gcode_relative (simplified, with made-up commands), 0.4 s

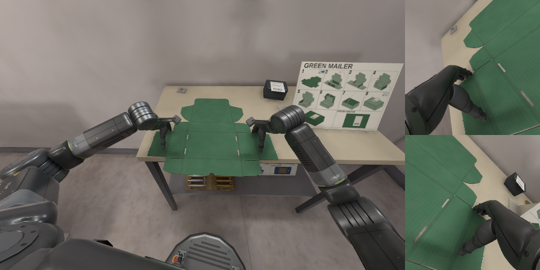R 555 -125 898, -7 -2 -100, 98 18 -7, 96, tips 15 -12 123, 21 106 124, 4 107 125, -13 107 122, -28 104 102. L 479 287 898, -7 -1 -100, -98 -19 7, 96, tips 15 12 123, 21 -105 124, 4 -107 125, -13 -107 122, -28 -104 102. Base. Head 13 45. Camera 90 20 1385, 66 16 -73, 23 -97 -1

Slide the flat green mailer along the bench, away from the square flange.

T1 G91 G1 X-26.4 Y2.1 Z0.8 A-0.2 B0.1 C1.0 S96.0
T1 M100 (middle) -0.1 -1.4 0.2
T2 G91 G1 X-32.6 Y1.1 Z-0.5 A-0.1 B0.0 C0.8 S96.0
